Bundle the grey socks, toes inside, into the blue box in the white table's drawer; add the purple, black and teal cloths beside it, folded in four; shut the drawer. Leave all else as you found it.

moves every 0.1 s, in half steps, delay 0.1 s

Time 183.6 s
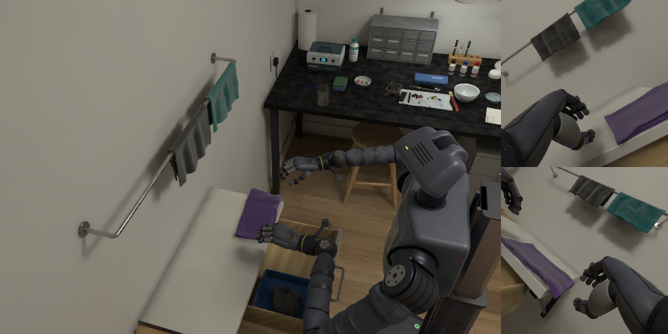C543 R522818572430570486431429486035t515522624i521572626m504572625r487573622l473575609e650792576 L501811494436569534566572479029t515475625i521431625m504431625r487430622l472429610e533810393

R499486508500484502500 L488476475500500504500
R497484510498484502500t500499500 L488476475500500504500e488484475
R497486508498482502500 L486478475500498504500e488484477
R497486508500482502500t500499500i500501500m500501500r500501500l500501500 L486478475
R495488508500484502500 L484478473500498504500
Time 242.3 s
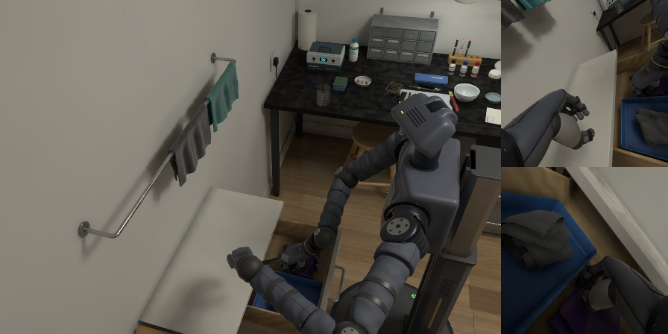C543 R523862494499600508400499500001t516542622i523558625m504559625r487555622l473555609e580812566 L484803455497600509529509405026t515473624i521433625m504433625r487432622l472430610e548759373

R500486504492500499500t505536479
R500478506490500499500
R500476504490502499500t505536478i496476489r501498500l500499500
R500478504492502499500m501488495
R500480504494500498500i496475489
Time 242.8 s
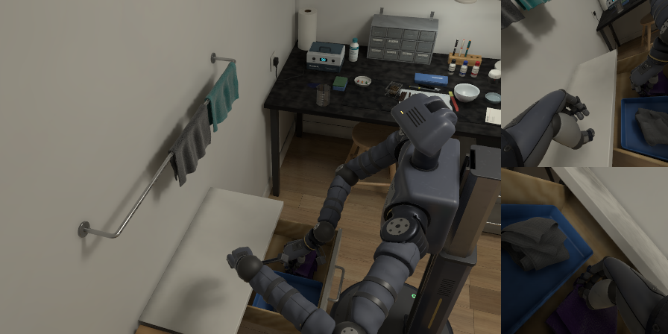C543 R524857495500600500400500501000t515543622i522559625m503557625r488553622l473554609e581812569 L484803455497600509529509405026t515473624i521433625m504433625r487432622l472430610e548759373

R500482502494500498500t506536478r500499499
R500488502i497474488m502488494r500499499l499499500
R500494502496500500500r500499500
R500498502498500500500t506537477l500499500
L500500502
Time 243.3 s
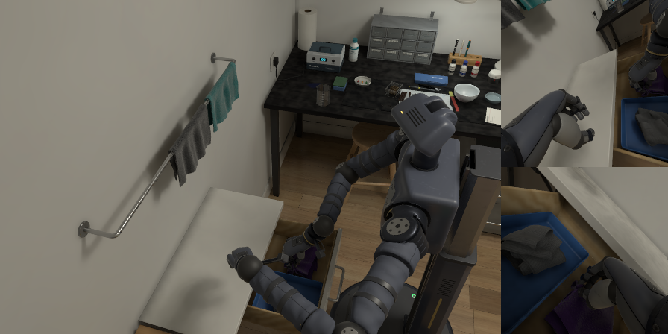C543 R524854495501600496400501501000t515543623i522558626m504557625r488552622l472553609e581811571 L484803455497600509529509405026t515473624i521433625m504433625r487432622l472430610e548759373

hold
hold
R502492506498502500500
R505484514494502500500
R506476522490502501500
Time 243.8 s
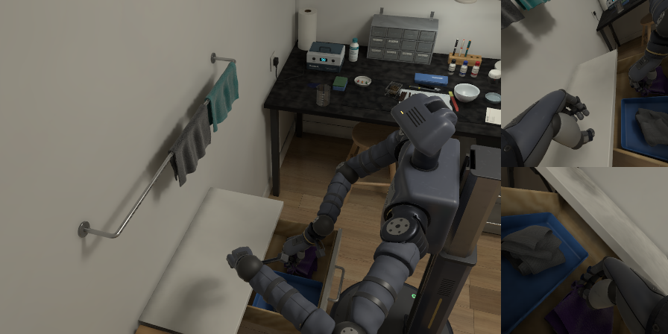C543 R524853496501600495400501502000t515543623i522558626m504557625r488551622l473553609e582811573 L484803455497600509529509405026t515473624i521433625m504433625r487432622l472430610e547759373

R508470527486504501500e515492541
R509470531484504501500
R509472533484504501500
R511474533486504501500
R511474533486504501500 L500500498
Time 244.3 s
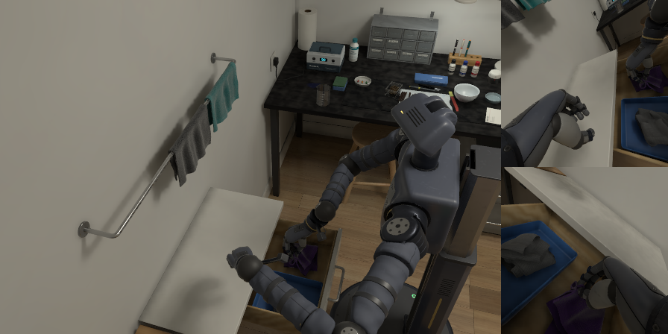C543 R526846503499598482400500505000t515543623i522558626m504557625r488551622l473553609e588810584 L484803455497600509529509405026t515473624i521433625m504433625r487432622l472430610e547759373

R511476535486504501500
R509478539486506501500
R511480539484506501500 L500500502
R511482539484506501500e538486545
R511486541486504501500e538484545
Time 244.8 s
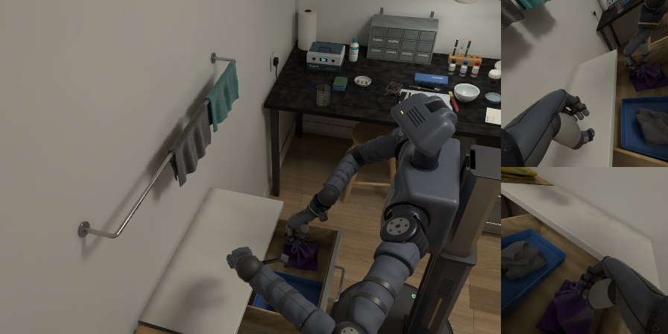C543 R529839513497595469401500510000t515543622i522558626m504557625r488551622l473553609e597808596 L484803455497600509529509405026t515473624i521433625m504433625r487432622l472430610e547759373

R509488541486504501500e540484543 L502500500
R509490537486504501500
R509492531488502503500
R506496526492502503500
R505498518494502500500
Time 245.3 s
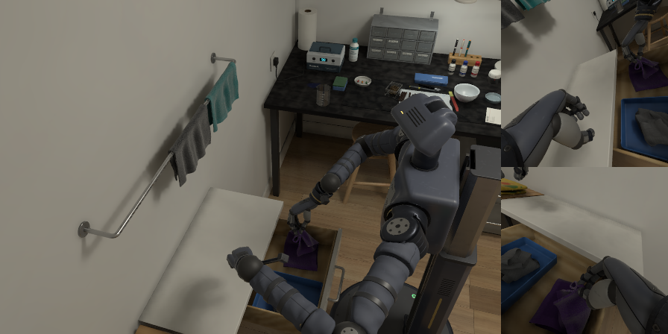C543 R531836523494591458401499513000t515543622i522558626m504557625r488551622l473553609e607804605 L484803455497600509529509405026t515473624i521433625m504433625r487432622l472430610e548759373

R503498510
hold
hold
hold
hold
R497502492498500494500
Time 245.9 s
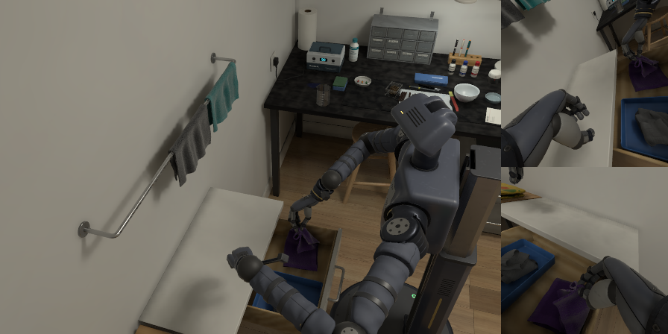C543 R531836524494590457401500514000t515543622i522558626m504557625r488551622l473553609e608803606 L484803455497600509529509405026t515473624i521433625m504433625r487432622l472430610e548759373

R497504482495500488500
R494508470495500482500
R493512462492500477500
R493516460492500475500
R493518464494500474500
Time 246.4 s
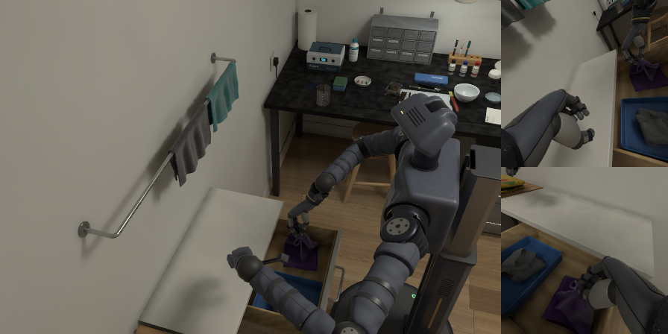C543 R530839515511587451403520513000t515543623i522558626m504557625r488551622l473553609e600805600 L484803455497600509529509405026t515473624i521433625m504433625r487432622l472430610e548759373

R493520468496500476500
R494518474498500480500
R497516482499500486500
R497512488499500492500
R500506494500500496500
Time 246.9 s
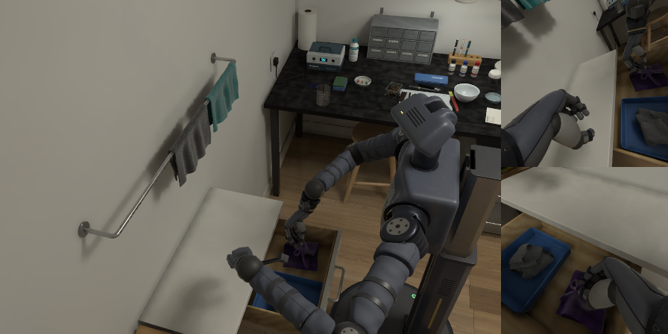C543 R530843509523583450407534513000t515543623i522557626m504557625r488551622l473553609e593807593 L484803455497600509529509405026t515473624i521433625m504433625r487432622l472430610e548759373

R500500498 L500498500
hold
hold
R500506496502500500500
R497512492504498498500
R497520486508498497500e483500485
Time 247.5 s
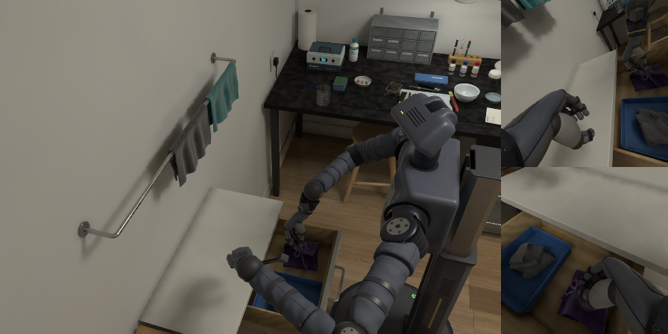C543 R530845509524584451407534513000t515543623i522557626m504557625r488551622l473553609e592807592 L484803455497600509529509405026t515473624i521433625m504433625r487432622l472430610e548759373

R495524484510496499500e478500482
R495524484512496501500e480502479
R495524484516496503500
R495524486521496508500
R493524489525496514500
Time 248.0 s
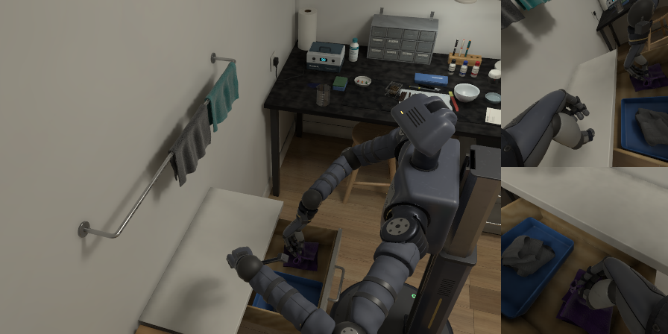C543 R528851505524589462406532514000t515543623i522557626m504557625r488551622l473553609e586808586 L484803455497600509529509405026t515473624i521433625m504433625r487432622l472430610e548759373

R493522489529496516500
R493520489529496516500
R495518490527496518500
R497518492527496518500
R499516492525498516500
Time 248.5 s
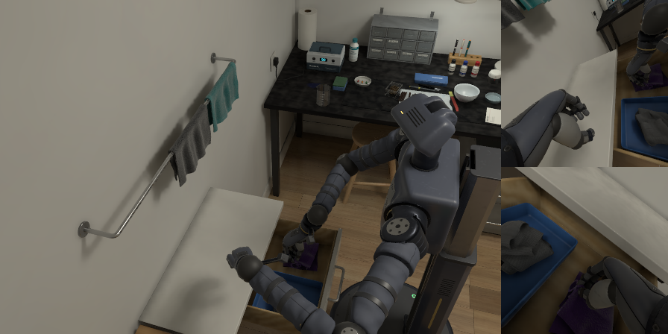C543 R526857503511599487402513516000t515543623i522558626m504557625r488551622l473553609e582809578 L484803455497600509529509405026t515473624i521433625m504433625r487432622l472430610e548759373

R499512492521498514500
R502510494517500511500
R502508498513500507500
hold
R500504500
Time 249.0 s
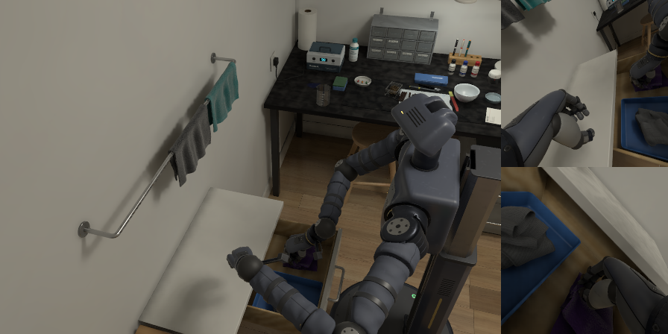C543 R526859502501600503401500516000t515543622i522558626m504557625r488551622l473553609e580810573 L484803455497600509529509405026t515473624i521433625m504433625r487432622l472430610e548759373

hold
hold
R500500500500500500500
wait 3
Rt506536478 L500500500
R500504500t505530483i497478490m500489495l500501500
R502506502t502512495i498489496m500495498r500504500l500504500
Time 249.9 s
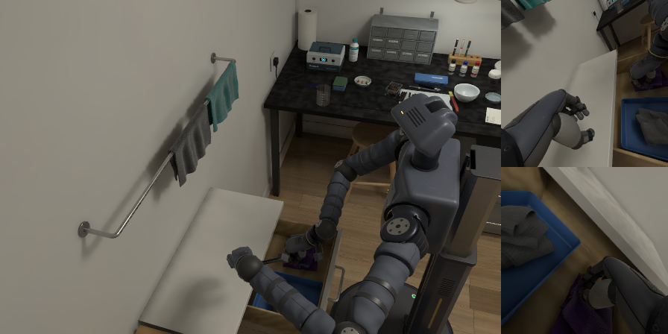C543 R526859502500600504401500516000t515543622i524558626m504557625r488551622l473553609e580810573 L484803455497600509529509405026t515473624i521433625m504433625r487432622l472430610e548759373

Rt500496501i497499499m500500499r500507500l499506500
R504506502t500492502i497500500m500501500l500506500
Rt501489502i498503499m500504500r500506500l500507500
Ri499501499r500503500l500503500
R504506502t502487501i499505499m500506500r500505500l500505500
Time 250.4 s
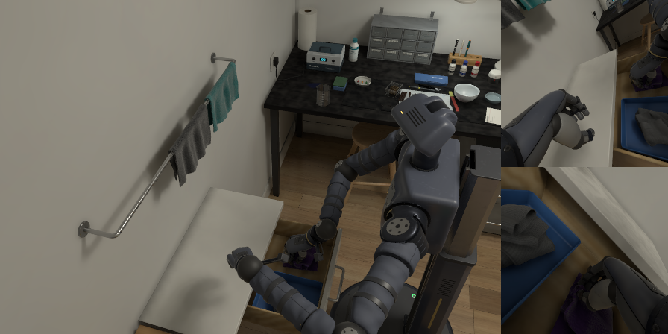C543 R526859503500600504401499516010t514536624i521561625m504560625r488560622l473562609e580810573 L484803455497600509529509405026t515473624i521433625m504433625r487432622l472430610e548759373

R506506500500498498500m500502500r500503500l500503500
Rt501485500i500506500m500505500r500507500l500507500
Rt501486500
Rt501488501
Rt501488500i501504500m500505500r500505500l500505500
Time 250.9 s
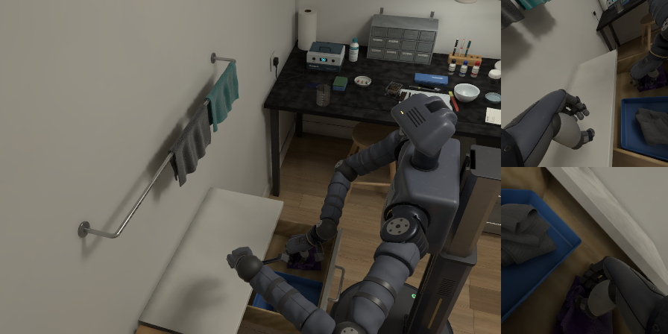C543 R526859502500600504401500515028t515523623i520567625m504566625r488567622l473569609e580810573 L484803455497600509529509405026t515473624i521433625m504433625r487432622l472430610e548759373

Rt501490501
R504506500t500490500i500505500m500505500r500505500l500505500
Rt500490501i500505500m500505500r500505500l500505500
Rt500490500i500505500m500505500r500505500l500505500
R504506502t500491500i500505500m500505500r500505500l500505500
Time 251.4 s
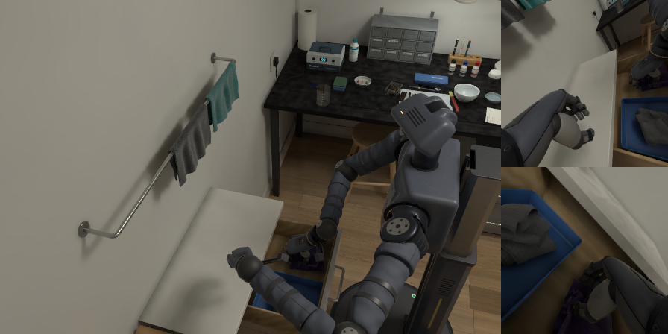C543 R526859502501600504401500515046t515513624i521575625m504574625r488575622l473578609e580810573 L484803455497600509529509405026t515473624i521433625m504433625r487432622l472430610e548759373

Rt501492500i500505500m500505500r500504500l500504500
Rt500494501r500503500
R504506500
Rt500497501
Rt500498501
R504508502t501499501
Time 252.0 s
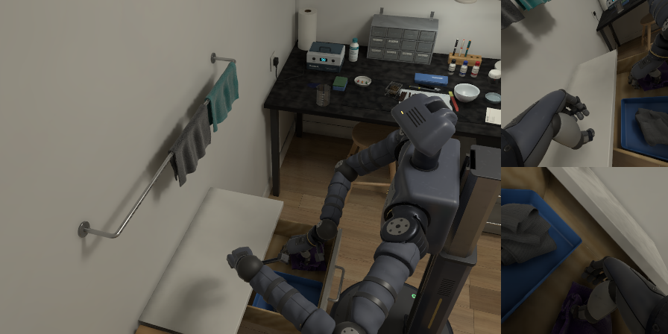C543 R527859502501600503401500515054t515511625i521579625m504579625r488580622l473581609e580810573 L484803455497600509529509405026t515473624i521433625m504433625r487432622l472430610e548759373

Rt501500500
Rt501500500
Rt501500500
R502506502t501501500
R502498502500500502500
R502486502500500504500t501503500i500499500m500499500
R502470504498500506500t500505500i500498500r500494500l500495500
R502456504499500508500t500503500m500498500r500497500l500498500
